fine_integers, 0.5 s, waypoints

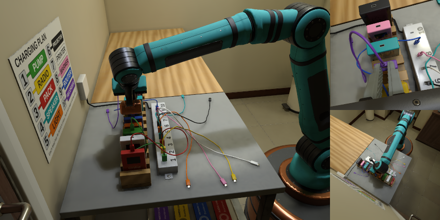R 831 -61 944, 1 -60 -80, -100 0 -1, 11. Base. Camera 774 773 1399, -6 -85 -53, -99 10 -4
83140,-6092,94443,18575,-18543,6231,1091,0,0,0

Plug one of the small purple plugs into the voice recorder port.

83140,-6092,94243,18613,-18570,6113,3,14,8,-3
